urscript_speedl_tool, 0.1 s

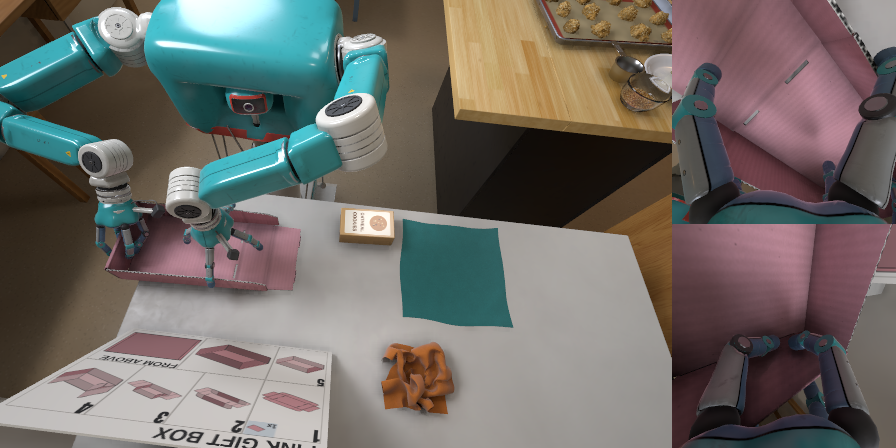R -442 702 287, -4 79 -61, -74 -44 -52, 20, tips 0 -16 122, 16 0 122, 0 17 122, -18 0 123. L -221 682 300, 1 100 1, -8 1 -100, 126, tips 0 96 107, 81 0 117, 0 -97 108, -82 0 117. Base. Camera 1488, 4 88 47, 100 -5 0

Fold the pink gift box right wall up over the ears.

speedl(in_tool([-0.034, -0.028, 0.042, 0.07, 0.01, 0.05]), a=5) # right
rq_move(217) # right
set_thumb([0.000, 0.000, 0.000]) # right
set_index([0.000, 0.000, 0.000]) # right
set_middle([0.000, 0.000, 0.000]) # right
set_ring([0.000, 0.000, 0.000]) # right
speedl(in_tool([0.000, 0.000, 0.000, 0.00, 0.00, 0.00]), a=5) # left
rq_move(0) # left
set_thumb([0.000, 0.000, 0.000]) # left
set_index([0.000, 0.000, 0.000]) # left
set_middle([0.000, 0.000, 0.000]) # left
set_ring([0.000, 0.000, 0.000]) # left
set_base([0.000, 0.000, 0.00])
